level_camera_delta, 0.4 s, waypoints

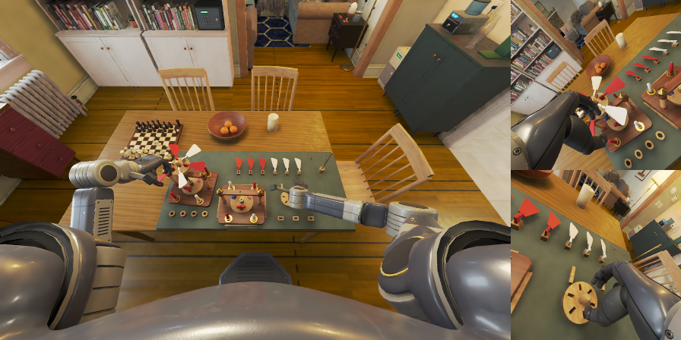R 181 782 351, 0 100 0, 34 0 94, 43, tips 15 18 124, 23 76 125, 6 76 125, -10 40 66, -22 39 59. L -340 554 312, 0 100 0, -18 0 -98, 36, tips 15 -21 125, 24 -72 126, 6 -72 125, -10 -40 66, -21 -39 60. Base. Head 0 58. Camera 872, 0 85 53, 100 0 0

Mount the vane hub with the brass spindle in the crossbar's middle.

R500532498500501500485t500506500i500491500m500491500l500500499 L500500500500500500501t500500500i500500500m500500500l499500500 B500500500
